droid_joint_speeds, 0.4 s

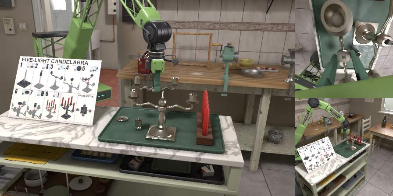R joints -4 28 103 0 48 127, 801 51 164, 0 0 -100, 84 -55 0, 37. Torso joints 572. Base. Camera 1585 -669 511, -71 61 -34, 65 76 1

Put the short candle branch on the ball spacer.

[0.02, 0.00, -0.08, 0.00, 0.09, -0.65, 0.72, 0.000, 0.000, 0.000, 0.000]
